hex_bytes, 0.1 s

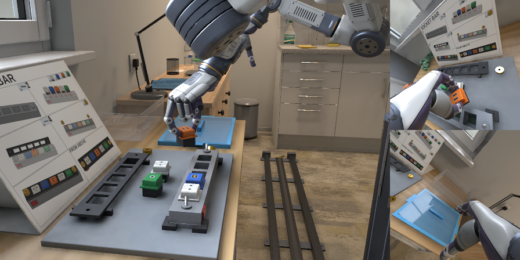R 133 132 1226, 0 100 0, -99 0 14, 96, tips 15 -12 123, 21 106 124, 4 106 125, -13 107 122, -28 104 102. L -23 246 839, 0 100 0, 89 0 46, 27, tips 15 -26 124, 23 -67 125, 6 -69 125, -10 -42 56, -22 -42 51. Base. Camera 368, 0 28 96, 100 0 0

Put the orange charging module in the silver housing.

8008008008008008000008008008008008008008008008008008008008008008007867FD8007FF8028D3DF4800800800800800800800800800800800800800800800800800800
